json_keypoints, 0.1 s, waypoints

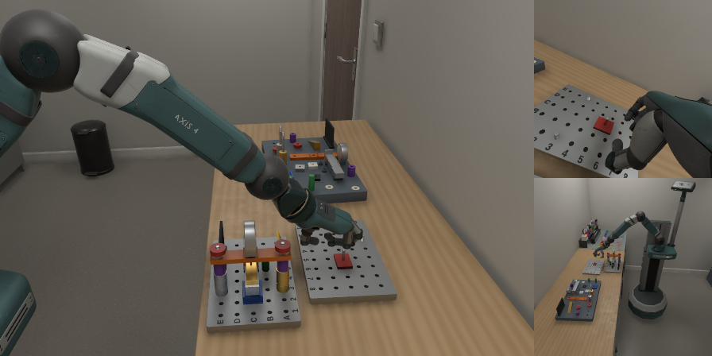R 237 -628 85, 30 -5 -95, -15 -99 0, 24, tips 17 19 106, 17 74 107, 6 43 74. Base. Camera -435 -477 596, 89 -4 -46, -5 -100 -2
{"arm": {"points": [201.1, -622.1, 199.7, 240.4, -606.0, 85.3, 233.8, -649.9, 85.4], "thumb": [16.7, 19.4, 106.3], "index": [16.5, 74.2, 107.2], "middle": [6.3, 43.4, 74.1]}, "base": [0.0, 0.0, 0.000]}

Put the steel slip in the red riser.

{"arm": {"points": [201.9, -622.9, 199.9, 240.7, -606.1, 85.4, 234.2, -650.0, 85.4], "thumb": [16.6, 19.4, 106.2], "index": [16.5, 74.3, 107.1], "middle": [6.3, 43.4, 74.3]}, "base": [12.8, 0.0, 0.000]}
